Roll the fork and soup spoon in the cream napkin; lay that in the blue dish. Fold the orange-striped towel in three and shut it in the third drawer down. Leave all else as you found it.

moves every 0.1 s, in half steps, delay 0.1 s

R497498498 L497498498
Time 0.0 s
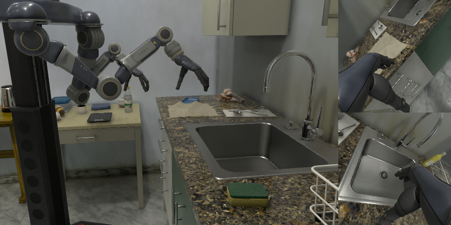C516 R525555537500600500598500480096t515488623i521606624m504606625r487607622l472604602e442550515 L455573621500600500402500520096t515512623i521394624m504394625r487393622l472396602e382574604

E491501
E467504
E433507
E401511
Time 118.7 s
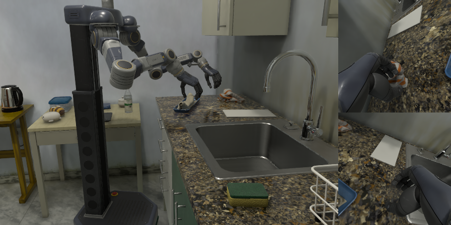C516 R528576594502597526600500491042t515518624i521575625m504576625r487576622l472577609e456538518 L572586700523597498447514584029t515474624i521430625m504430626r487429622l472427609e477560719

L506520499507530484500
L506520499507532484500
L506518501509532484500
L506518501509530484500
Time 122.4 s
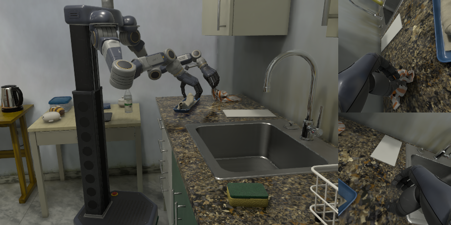C516 R528576594502597526600500491042t515518624i521575625m504576625r487576622l472577609e456538518 L571584697538592505471507595000t516457622i521443626m504446625r487448621l472446609e474561719

L498500498500500500500t502484493r500501500l500501500
Li499513495
Lt503485494
Li499514495m500503499
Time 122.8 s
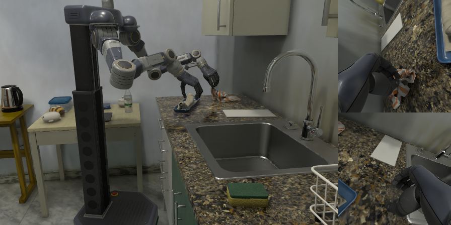C516 R528576594502597526600500491042t515518624i521575625m504576625r487576622l472577609e456538518 L571584697538592505471507595000t515454621i521442626m504448624r487449621l472448609e474562719

Lt503485493i499515494r500501500
L500500502t503484492i499516494m500504498l500501500
Lt503484492i500514494m501505498r500501500
Lt504481490i500516493m501506497
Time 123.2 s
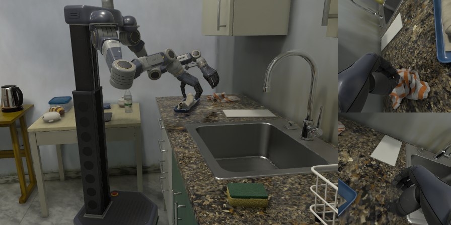C516 R528576594502597526600500491042t515518624i521575625m504576625r487576622l472577609e456538518 L571584697538592505471507595000t515451621i521445625m504448624r487450621l472448609e475561719

Lt504479488i499518492m501507497
Lr500499500l501499500
Li495515493
L496500501500504500500t503488493i495508496m500505498r500498500l500498500
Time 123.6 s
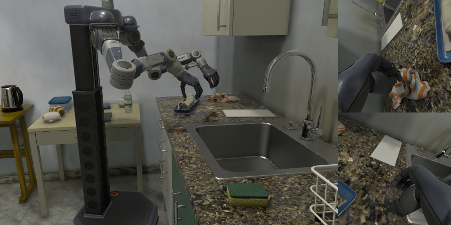C516 R528576594502597526600500491042t515518624i521575625m504576625r487576622l472577609e456538518 L571584697538592505471507595000t516442616i524454622m504450623r487450621l473448609e475561719

L495508505501512504500t502502500i497500499m500497499r500493501l499493501
L494514509501522506500t500522506i500486503m500486502r500487501l499490501
L494516509501526506500t500528507i501480504m499482503r500484501l500483500
L494516509501526506500t499531507i502481505m499484503r500489499
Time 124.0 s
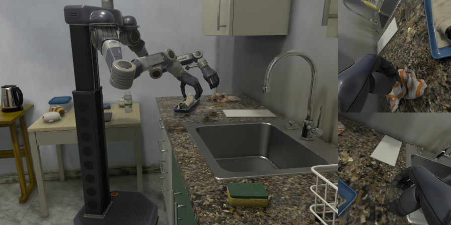C516 R528576594502597526600500491042t515518624i521575625m504576625r487576622l472577609e456538518 L570587699535594500484506599000t514444615i522450622m503444623r487437622l472436610e478558721

L492516510501526506500t499532507i502481505r500493499l501493499
L492514510501524506500t500518503i500490502m501495500l501497500
L491516508504524507500
L493516508504526507500t501502501i499499499
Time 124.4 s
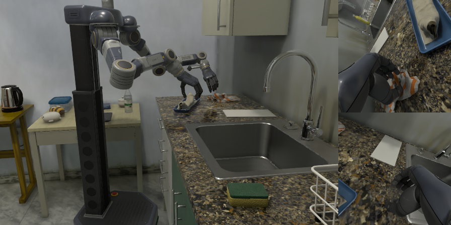C516 R528576594502597526600500491042t515518624i521575625m504576625r487576622l472577609e456538518 L569591700530595495503504600030t513476623i523430627m504431625r487430621l473428609e483553722

L494516509501526506500t501500501i499500499
L494518509501524506500
L495518507501522506500i499500500
L497520505501518504500t501500501i499500499
